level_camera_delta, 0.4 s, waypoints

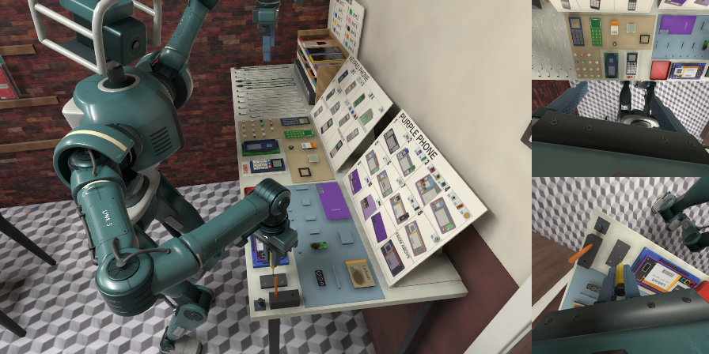R 3 689 498, 0 100 0, -74 0 67, 13. L 3 375 1029, 0 100 0, -11 0 -99, 110. Base. Camera 776, -1 65 76, 100 2 0

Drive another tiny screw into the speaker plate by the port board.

R500497500500500500487 L500500500 B500500500
